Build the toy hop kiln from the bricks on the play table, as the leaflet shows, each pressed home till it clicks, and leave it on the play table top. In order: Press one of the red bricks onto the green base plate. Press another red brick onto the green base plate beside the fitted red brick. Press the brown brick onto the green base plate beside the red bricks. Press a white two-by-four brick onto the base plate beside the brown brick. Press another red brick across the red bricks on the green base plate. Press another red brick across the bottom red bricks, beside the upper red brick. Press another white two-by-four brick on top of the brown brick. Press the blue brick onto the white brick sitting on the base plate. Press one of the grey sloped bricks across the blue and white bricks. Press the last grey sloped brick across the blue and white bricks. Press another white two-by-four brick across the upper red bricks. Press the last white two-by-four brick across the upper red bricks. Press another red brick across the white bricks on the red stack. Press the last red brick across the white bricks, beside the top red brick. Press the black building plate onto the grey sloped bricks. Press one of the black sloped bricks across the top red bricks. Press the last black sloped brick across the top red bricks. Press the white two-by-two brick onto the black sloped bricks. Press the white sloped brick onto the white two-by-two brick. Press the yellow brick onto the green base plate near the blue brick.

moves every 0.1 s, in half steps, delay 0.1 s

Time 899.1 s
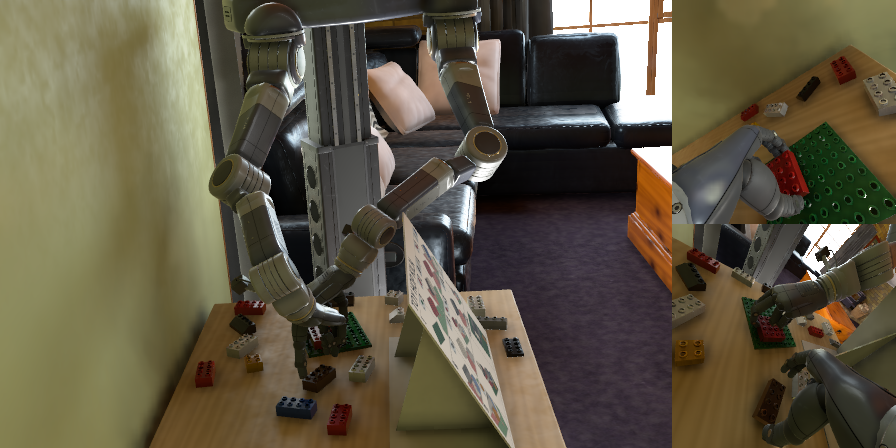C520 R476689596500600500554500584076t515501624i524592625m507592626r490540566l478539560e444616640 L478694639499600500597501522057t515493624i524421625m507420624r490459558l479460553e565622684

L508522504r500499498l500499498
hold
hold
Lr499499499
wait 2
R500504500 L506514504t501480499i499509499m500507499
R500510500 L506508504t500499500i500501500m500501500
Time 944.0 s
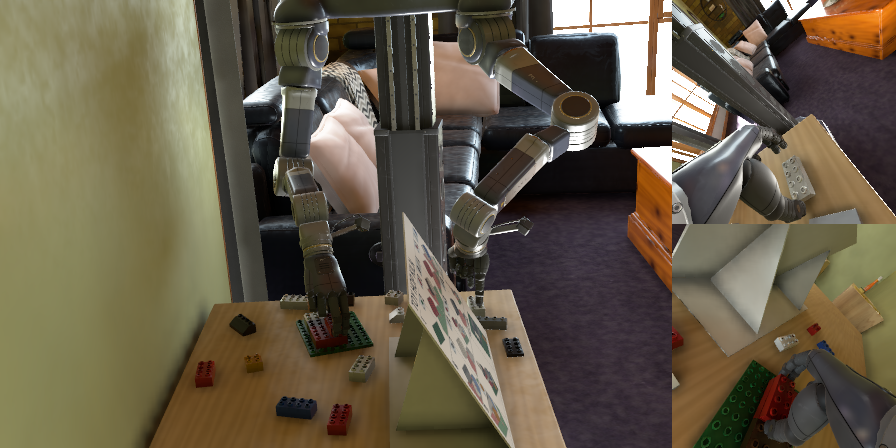C520 R485690636499600500522500402058t515507624i524579625m507579624r490543556l478542551e463642736 L559689661499600500495500400076t515499624i524408625m507408625r490460566l478461560e610605669

R498516506t500499500i500499500m500499500
R498508506t500498500i500501500m500501500
R498502506t500497500i500502500m500502500
R500498507t500497500i500504500m500503500
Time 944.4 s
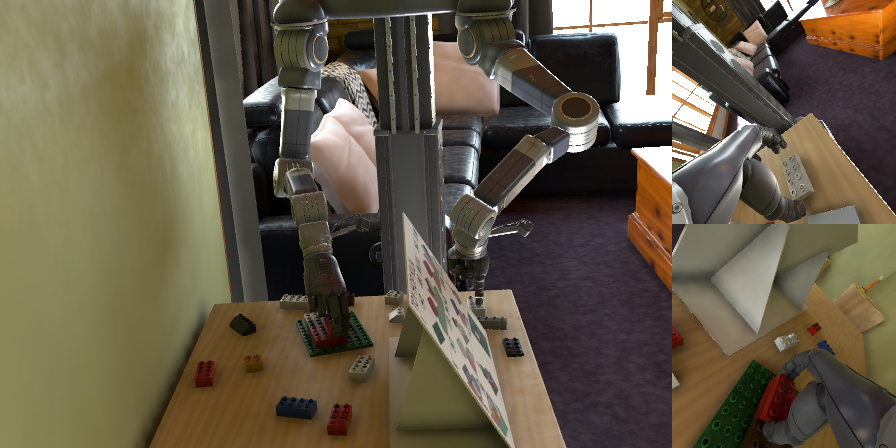C520 R485690636499600501522501402062t515504624i524581625m507581624r490543556l478542551e463642737 L558689660500600501495501400076t515499624i524408625m507408625r490460566l478461560e610605669

R500494507t500494500i500509500m500508500r500499502l500499501
R499488504t500496500i500510500m500510501r501496503l500500503
R499482502t500499500r500499505l500499504
R498474499r500499503
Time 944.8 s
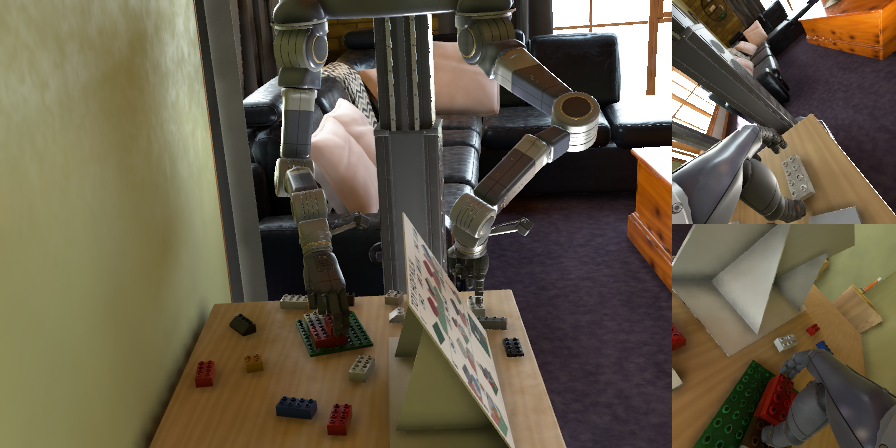C520 R485688637499600500522500402077t515499624i524591625m507591625r490540558l478541553e464642738 L558689661500600501495501400076t515499624i524408625m507408625r490460566l478461560e610605669

R500470500t500502500r500501505l501498505
R500472503l501498503
R500480503r500501503l501499503
R499490502r500500502
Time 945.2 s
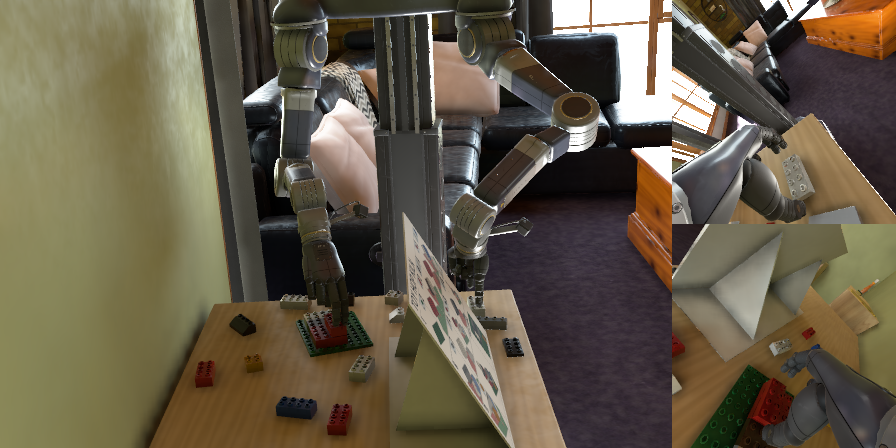C520 R484682636499600500522500402076t515501624i524592625m507592625r490541564l478539558e464642737 L558689661500600501495501400076t515499624i524408625m507408625r490460566l478461560e610605669

hold
Rr500499501
Rr500499501
hold
Rt517504501i500509499m500504500r500500501
Rt544532496i501523493m499517500r500498514l501498505
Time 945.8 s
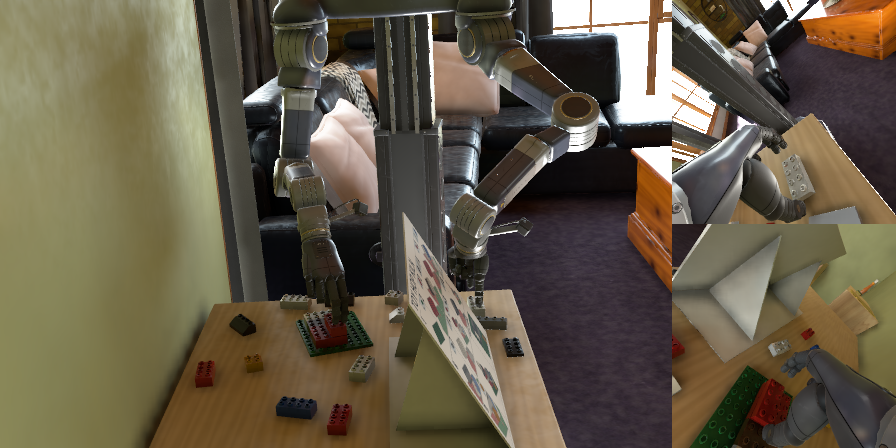C520 R484682636499600500522500402077t516501624i524593625m507592625r490540566l479539559e463642737 L558689661500600501495501400076t515499624i524408625m507408625r490460566l478461560e610605669

Rt555559479i502537483m499538494r496523547l497507529
Rt536577461i502533481m498546484r492575548l487542544
Rt495574454i501523482m498538479r493603510l477575523
Rt482544472i501513488m499521484l485570497
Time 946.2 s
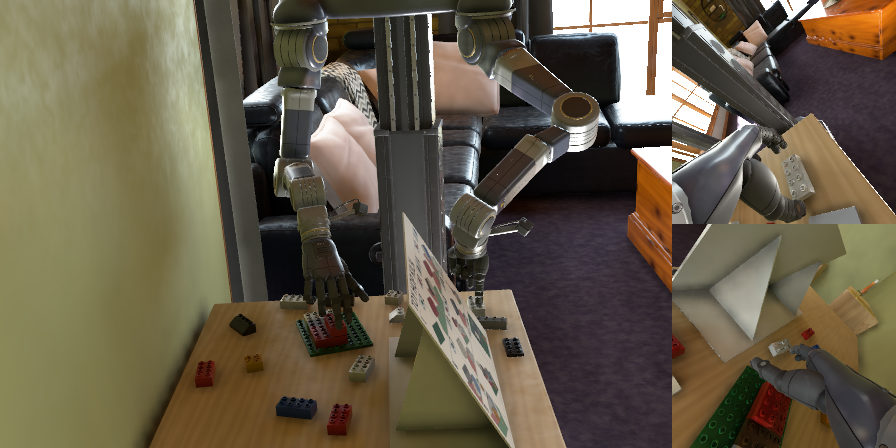C520 R484682636499600500522500402050t578571595i526633607m505638615r484590622l468562602e463642737 L558689661500600501495501400076t515499624i524408625m507408625r490460566l478461560e610605669

Rt485518489i500506495m500505495r501523488l495532489
Rt497500501i497495506m500491507r500501499l499509493
Rt496488509i491464525m499457521r501477514l500495504
Rt489474512i490432528m500412503r504429509l506465512
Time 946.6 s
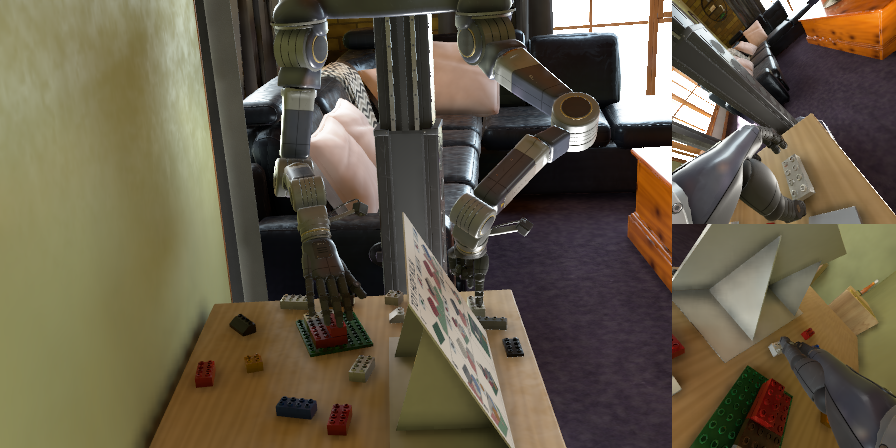C520 R484682636499600500522500402025t560600578i524637605m505643611r483636606l459614592e463642737 L558689661500600501495501400076t515499624i524408625m507408625r490460566l478461560e610605669

Rt478462507i495421515m502410465r506409473l516431494
Rt468457495i499447502m502445454r505436452l517436464
Rt476469492i501478497m502485471r503477459l504465460
Rt487483497m500497491l505493475
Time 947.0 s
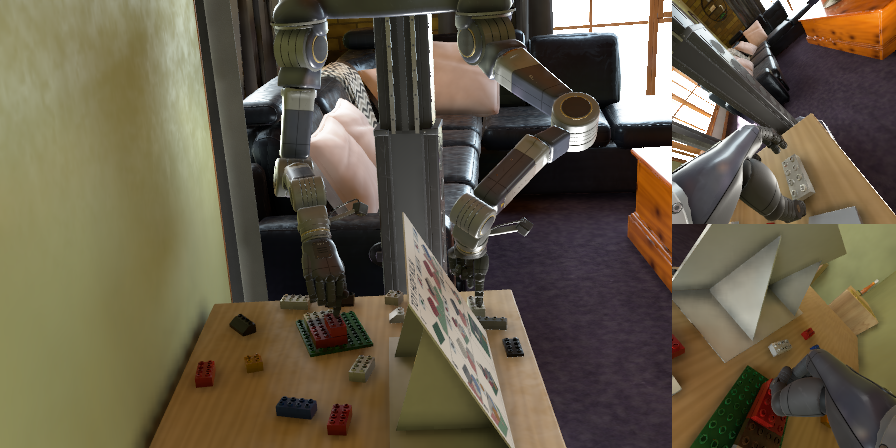C520 R484682636499600500522500402000t531555585i516555627m506544583r489542578l473539575e463642737 L558689661500600501495501400076t515499624i524408625m507408625r490460566l478461560e610605669

Rt494495499i501496499m500499494r500499493l503500492
Rt498498499i500496499m500500495r500500496l501500496
Ri500497499
R498500503t499499498
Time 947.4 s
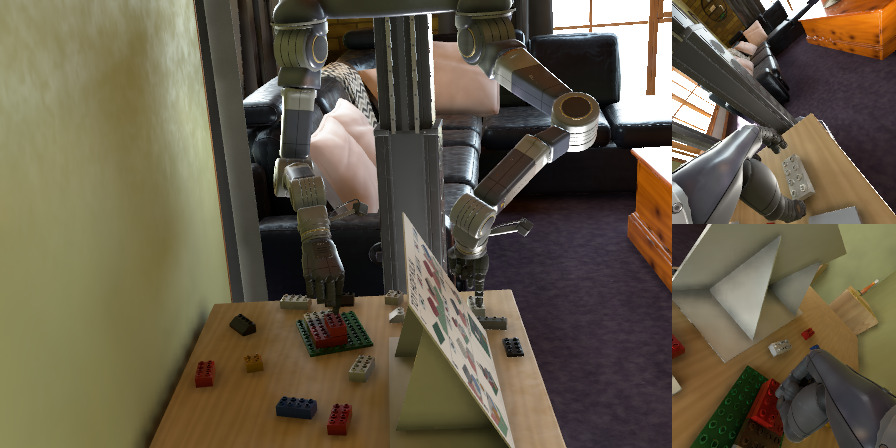C520 R484682636499600500522500402000t522545581i517549625m506543575r490540567l477538560e463642737 L558689661500600501495501400076t515499624i524408625m507408625r490460566l478461560e610605669

R496502505t499500499
R495504504
R496506502
R498508503
